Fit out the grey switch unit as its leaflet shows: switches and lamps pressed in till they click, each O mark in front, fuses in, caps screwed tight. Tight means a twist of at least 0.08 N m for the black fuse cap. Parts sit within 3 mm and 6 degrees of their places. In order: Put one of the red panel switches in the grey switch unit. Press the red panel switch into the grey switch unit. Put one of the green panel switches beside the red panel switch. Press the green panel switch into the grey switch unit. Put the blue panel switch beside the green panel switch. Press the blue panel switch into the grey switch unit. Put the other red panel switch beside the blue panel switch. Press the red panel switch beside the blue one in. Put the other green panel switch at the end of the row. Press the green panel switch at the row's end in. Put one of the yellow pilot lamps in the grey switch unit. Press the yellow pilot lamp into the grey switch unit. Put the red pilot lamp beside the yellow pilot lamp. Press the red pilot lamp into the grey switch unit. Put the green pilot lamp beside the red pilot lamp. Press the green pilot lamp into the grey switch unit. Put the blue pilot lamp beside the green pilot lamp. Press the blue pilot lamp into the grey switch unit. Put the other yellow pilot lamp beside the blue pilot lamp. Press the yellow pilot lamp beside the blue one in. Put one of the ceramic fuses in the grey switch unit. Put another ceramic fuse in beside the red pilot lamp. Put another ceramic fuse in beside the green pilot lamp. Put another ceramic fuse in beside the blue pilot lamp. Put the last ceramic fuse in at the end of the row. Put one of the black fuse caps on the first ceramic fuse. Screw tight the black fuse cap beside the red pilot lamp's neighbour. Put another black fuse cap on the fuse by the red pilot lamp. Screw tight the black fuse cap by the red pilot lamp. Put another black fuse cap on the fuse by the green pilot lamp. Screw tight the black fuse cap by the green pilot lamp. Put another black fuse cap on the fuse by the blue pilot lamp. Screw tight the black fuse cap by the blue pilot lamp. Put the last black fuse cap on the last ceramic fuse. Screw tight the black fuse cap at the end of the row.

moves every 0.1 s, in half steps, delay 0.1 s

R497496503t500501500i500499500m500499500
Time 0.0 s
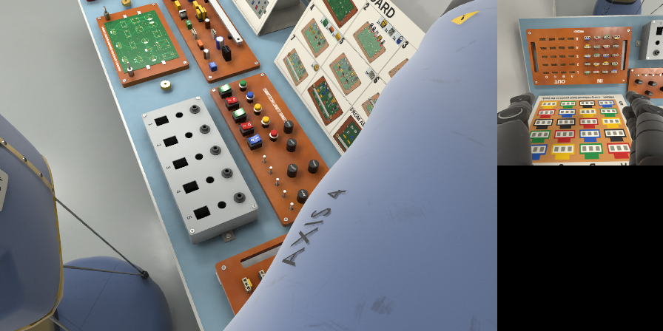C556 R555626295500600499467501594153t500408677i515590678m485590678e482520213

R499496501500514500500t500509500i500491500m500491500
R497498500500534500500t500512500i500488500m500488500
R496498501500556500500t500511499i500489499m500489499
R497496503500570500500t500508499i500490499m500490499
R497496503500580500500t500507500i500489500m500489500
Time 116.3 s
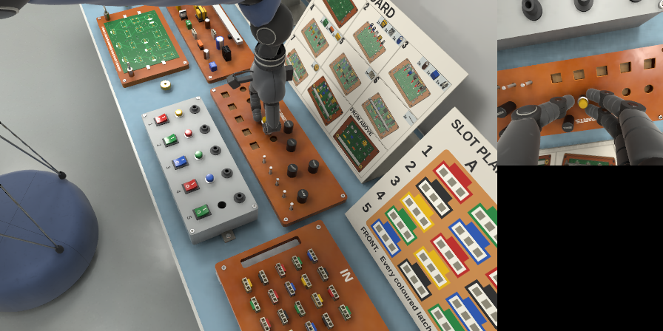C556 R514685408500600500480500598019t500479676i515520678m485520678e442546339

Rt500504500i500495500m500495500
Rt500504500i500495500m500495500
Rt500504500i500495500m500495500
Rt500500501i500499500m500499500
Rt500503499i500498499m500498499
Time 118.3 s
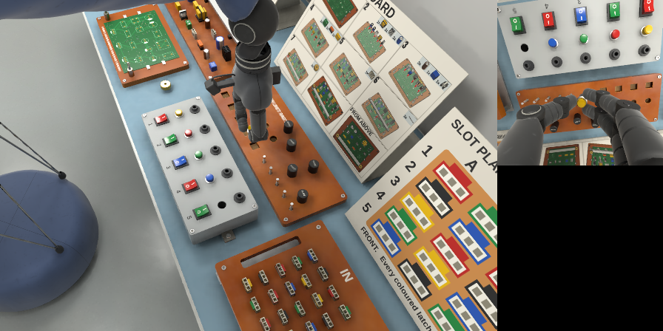C556 R505667385501600500477500597008t500484677i515514678m485514678e425539317

R458498404
R459500405499496501500
R459502408
R465506421497498500500
R472510442m500497499
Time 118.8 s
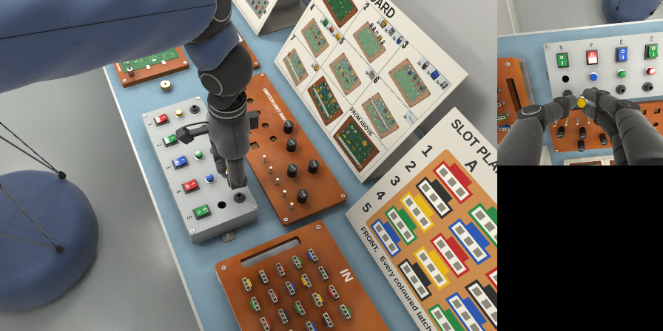C556 R495668359500600501474499597008t500484677i515514678m485514678e411545295

R482514465
R491516484499500501500
R496514496
R497510500
R497504500
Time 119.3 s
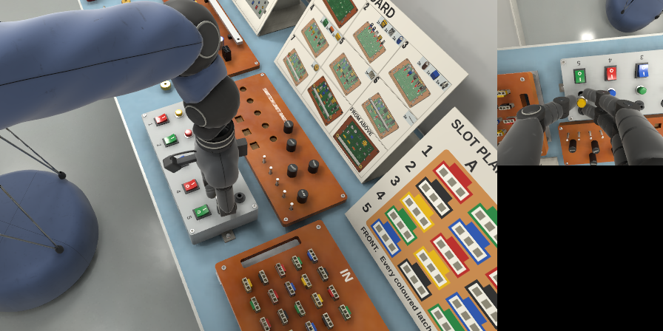C556 R491672350500600500474500596008t500484677i515514678m485515678e407549289

hold
hold
hold
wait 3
R497500505486500499500
R498504510473500500500
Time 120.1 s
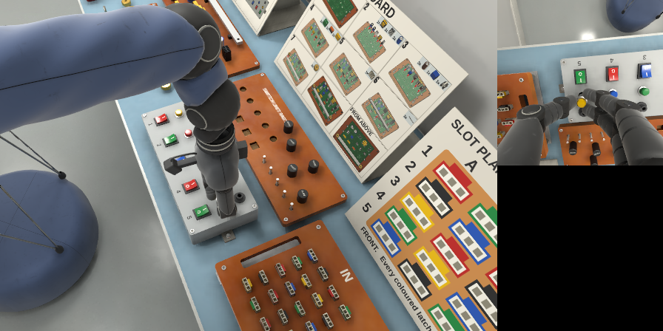C556 R491673350500600500474500596008t500484677i515514678m485515678e407549289

R499506511479500500500
R498506504492500499500
R495506497
R496504498
R497502503
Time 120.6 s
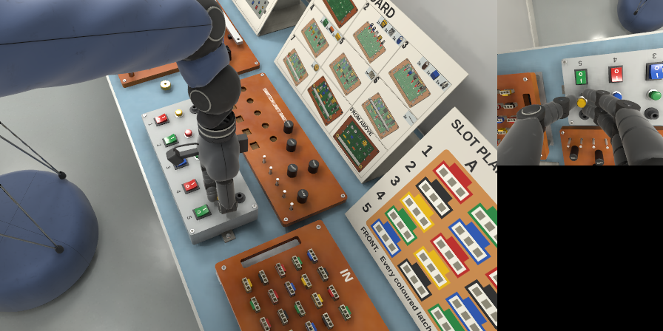C556 R491675351500599487474513596008t500484677i515514678m485515678e413544299

hold
hold
hold
hold
R497502500
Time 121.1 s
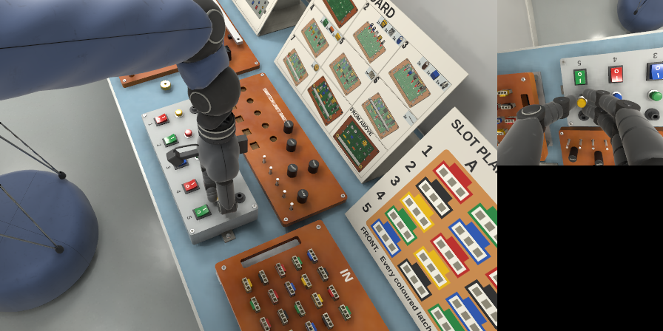C556 R491676351500599487474513596008t500484677i515514678m485515678e414544299

R499504501t500504498i500497499m500498499
R499502501t500501500i500499500m500499500
Rt500499500i500501500m500501500
Rt500498500i500502500m500502500
Rt500497500i500504500m500503500
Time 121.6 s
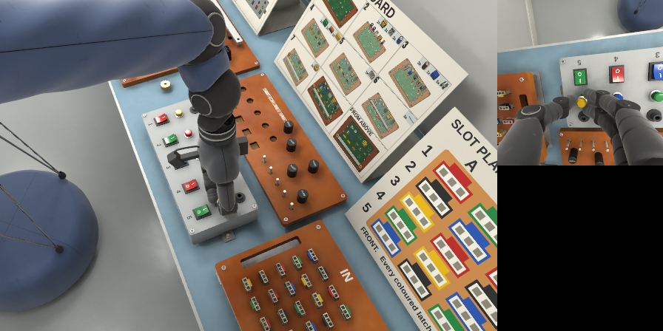C556 R492677351500599487474513596010t500483677i515514679m485515679e414544299

Rt500496500i500505500m500504500
Ri500505500m500504500
hold
hold
Rm500502500
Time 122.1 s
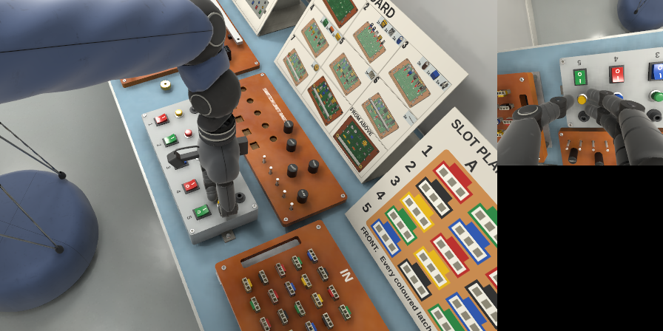C556 R492677351500599487474513596020t500478677i515520679m485520678e414544299

hold
R496488501507500499500
R496478504514500501500
R492478512518500500500
R490486522516500500500m500499500
R490496528510500499500
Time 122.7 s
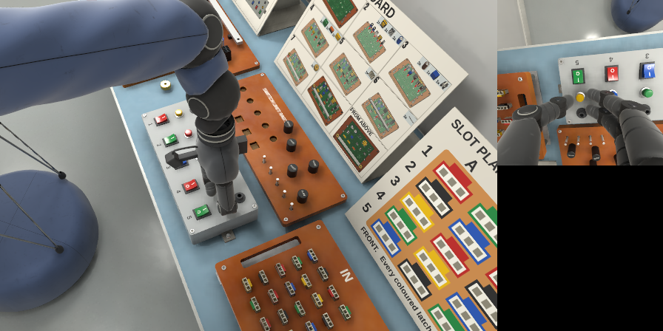C556 R491674353500600497474503596021t500478677i515521679m485521678e409549291

R491500526
R493506517t500500499
R497508505
R497516500
R497520500
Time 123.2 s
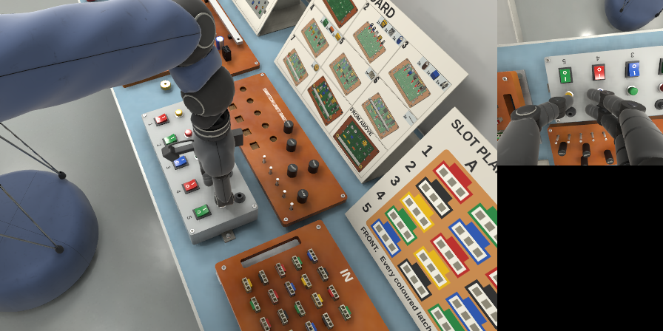C556 R490674357501600499474501596021t500477676i515521679m485520678e410549291

hold
R496518501t500501501
hold
Rt500501502
hold
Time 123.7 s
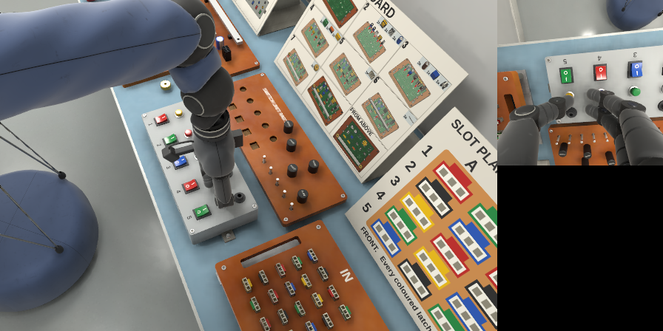C556 R490675357501600498474502596020t500478675i515521679m485520678e411549292

hold
Rt500500502
hold
R497516503505500503500t500503501i500496499m500496500
R497506503t500501500i500497499m500498499
R500494506507502505500t500503499i500496499m500497499
R514480519508516503500t500504499i500497499m500498499
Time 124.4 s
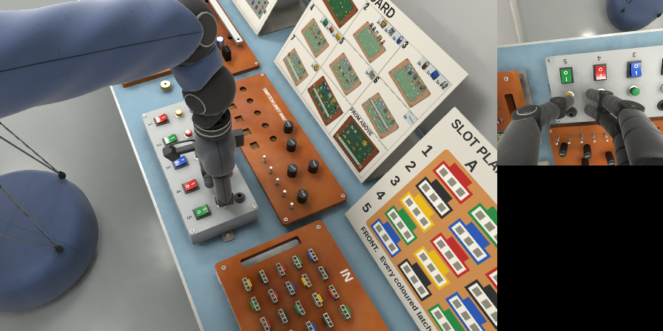C556 R490675357499600499474501597017t500479676i515518678m485518677e411549293

R532468536507534502500i500497499e524494527
R552470553504558502500e543482555
R567482566501576501500t500500501i500501501m500500501
R571496571501582501500t500500501i500500501
R568506568503580500500t500502500i500499500m500498500
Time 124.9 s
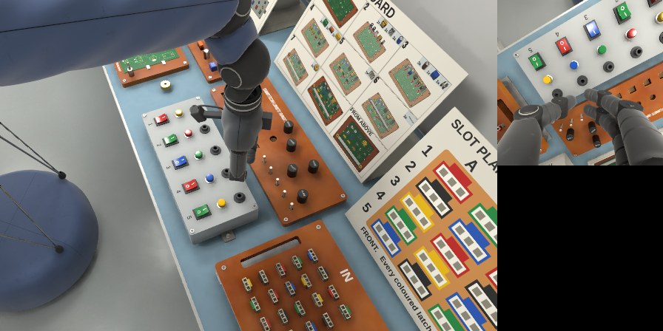C556 R505670372498600502528499596013t500482676i515516678m485517678e422546307

R556514554504564499500t500501500i500499500m500499500
R539520538506544498500i500501500
R520522520506524498500t500499500
R505520506
R499514501
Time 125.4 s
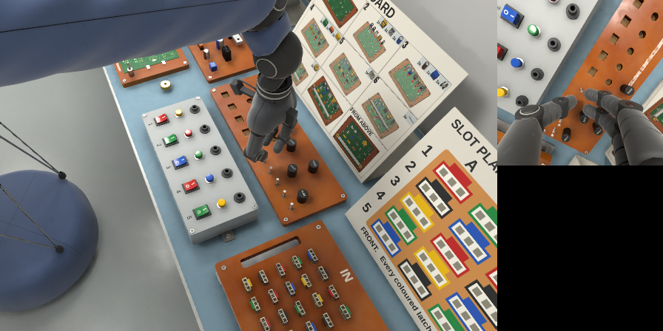C556 R514675381499600506560496580012t500482676i515516678m485516678e430550313

R497508500504500499500
R497504500
R497502500
hold
hold
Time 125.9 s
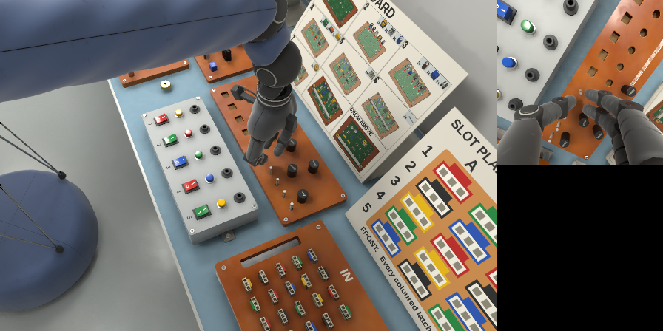C556 R514678381500600508560494580012t500482676i515517678m485516678e431553312

hold
R494502502501500499500
R496510504
R496516504
R497518503
R496518501
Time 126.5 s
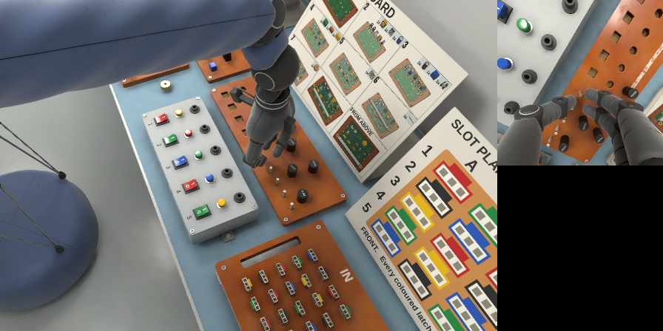C556 R514680381500600508560493580012t500482676i515517678m485516678e431554311

R497514500
R497508500
R497504500
hold
hold
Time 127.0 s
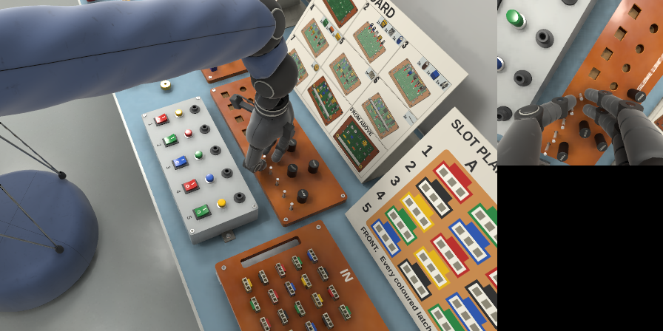C556 R514685381500600508560493580012t500482676i515517678m485516678e432556311

Rt500503500i500496500m500496500
Rt500504500i500495500
Rm500495500
Rt500504500i500495500m500495500
Rt500504500i500495500m500495500
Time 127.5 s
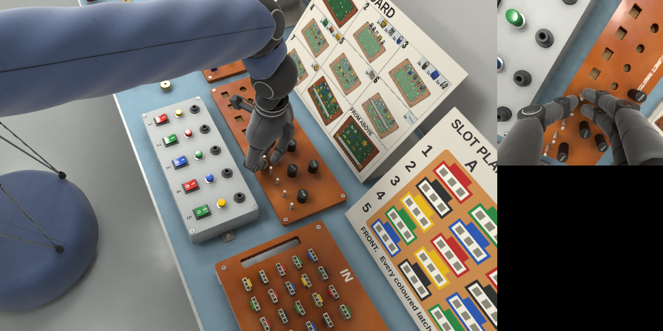C556 R514685381500600508560493580004t500486676i515512678m485512678e432556311

Rt500504500i500495500m500495500
Rt500504500m500497500
Rt500501499i500499499m500499499
Rt500502499i500497498m500499499
Rt500503499i500495498m500498499
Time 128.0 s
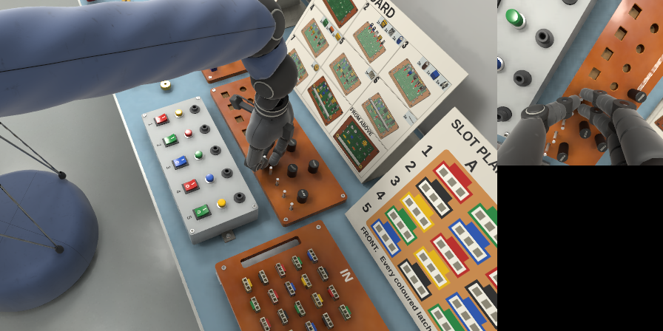C556 R514685381500600508560493580000t500489676i515509678m485507678e432556311

hold
R497494503i500496499
R497484503m500499500
R496470501
R496446501
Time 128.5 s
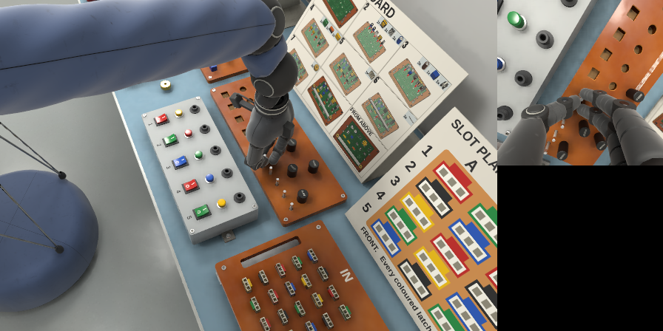C556 R514683382500600508560493580000t500490676i515509678m485505677e432556311

R490428506500498500500t500503499
R472422522500496500500
R448430538499494501500
R430452554499492501500
R422476563499490501500
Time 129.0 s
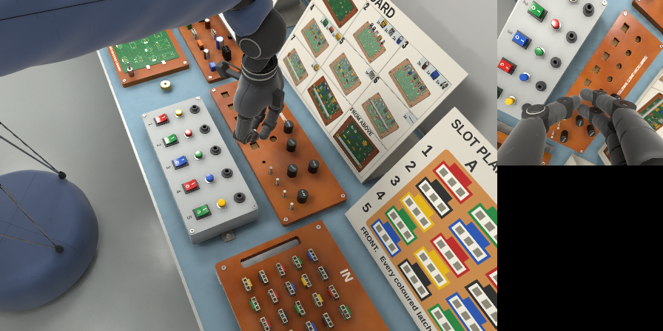C556 R507666387500600508557493582000t500490676i515509678m485505677e426548310

R417494566500492503500
R415498567501492501500
R417500566501492501500
R420500563501492501500
R430506554501494501500
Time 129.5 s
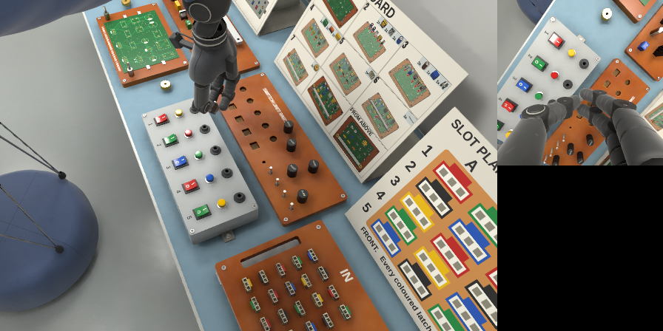C556 R485665404500600508551493586000t500490676i515509678m485505677e424544311

R445510543501496501500
R467516526
R485516510
R494514502
R496508501
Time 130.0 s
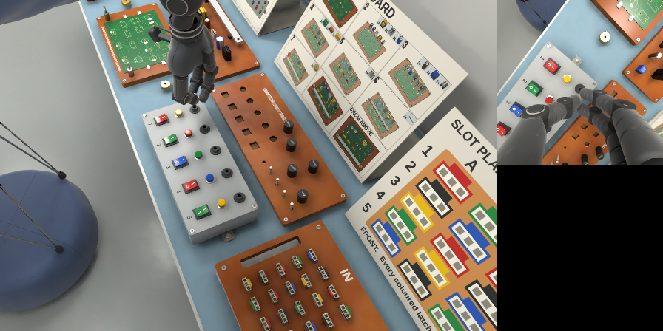C556 R476669412499600508549493587000t500490676i515509678m485505677e426544314

R497504503
R497502503
hold
hold
hold
hold
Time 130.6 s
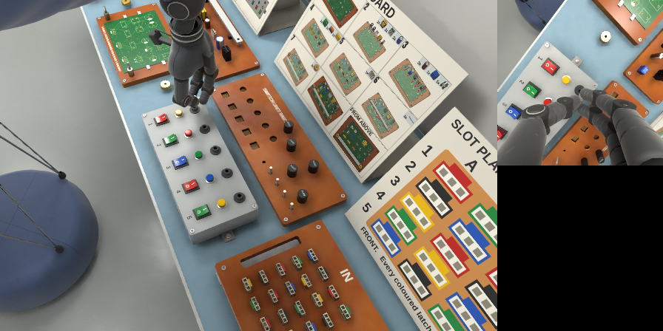C556 R476670412499600509549493587000t500490676i515509678m485505677e427544314

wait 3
R494500502497500500500
R490502504496500498500
R491504505
R496504501
R499506499
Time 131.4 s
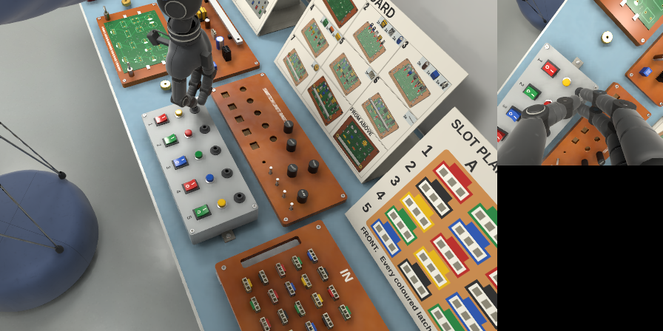C556 R474672413499600507549495587000t500490676i515509678m485505677e428543316

R497504500
R499502501
hold
hold
hold
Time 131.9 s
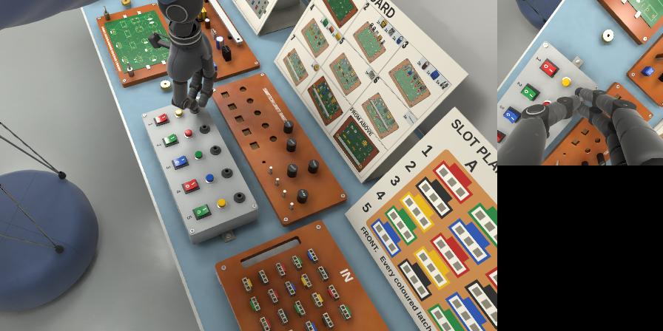C556 R475673413499600507549494587000t500490676i515509678m485505677e428544316

hold
R496498501
hold
hold
hold
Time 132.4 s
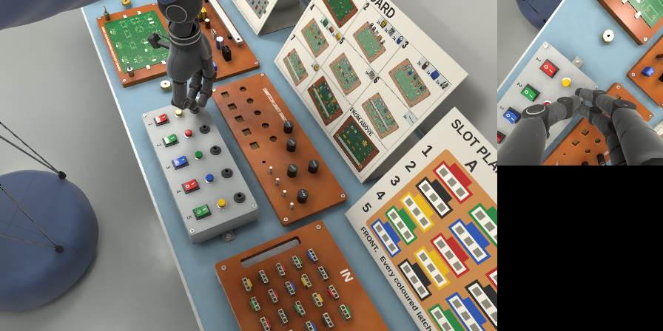C556 R475673413499600507549494587000t500490676i515509678m485505677e428544316

R497502500
R497506500
R499508501
R499508501
Rt500501500i500499500
R496498501t500499500i500501500m500501500
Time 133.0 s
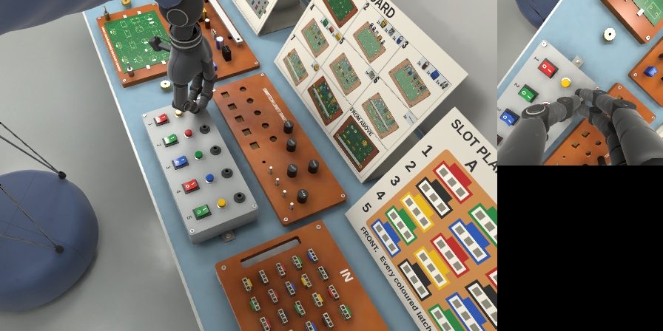C556 R475675413499600507549494587000t500490676i515509678m485505677e429545317

Rt500498500i500502500m500503500
Rt500496500i500504500m500504500
Rt500495500i500504500m500505500
Rt500494500i500506500m500509501
hold
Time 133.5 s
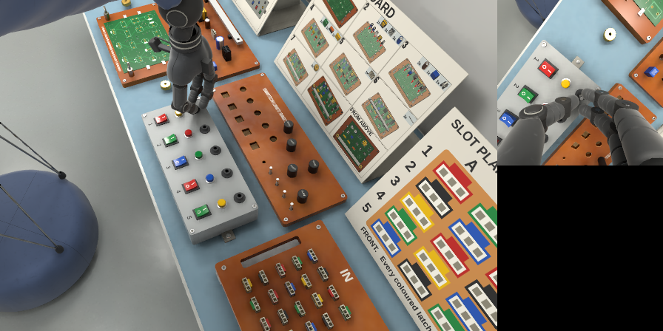C556 R474675413499600507549494587004t500485677i515513679m485510677e429545316

hold
Rm500503500
hold
hold
R497486500
R500474497500498500500
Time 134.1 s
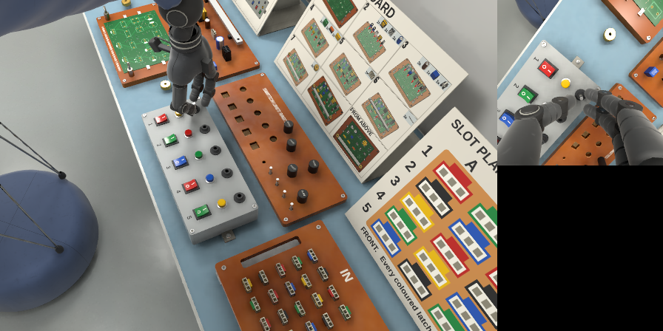C556 R474675413499600507549494587013t500482677i515517679m485517678e429545316

R518468484500490500500
R539470466500478500500
R560480447500458500500e495504488
R570490438500440500500
R575496434500432500500
